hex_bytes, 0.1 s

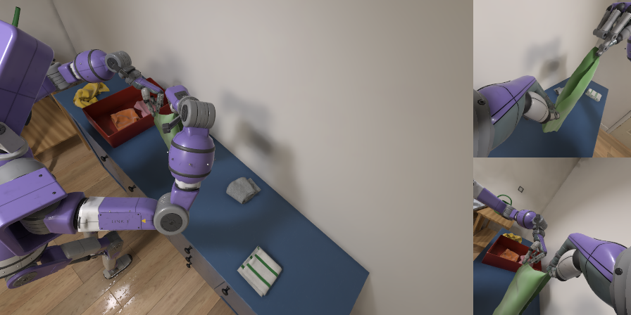R -111 586 541, -13 93 33, -46 -36 82, 0, tips 9 45 123, 18 49 125, 7 45 63, -10 43 56. L -203 717 633, 18 67 -72, -97 1 -24, 0, tips 18 -41 125, 16 -52 126, 6 -45 63, -10 -43 56. Base. Camera 1000, 14 83 53, 99 -16 0

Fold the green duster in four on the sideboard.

7E87B582184B7F08CBFFF8008008008008008008008008008008008008198037F284D76A7C3FFF800800800800800800800800800800800800800800800
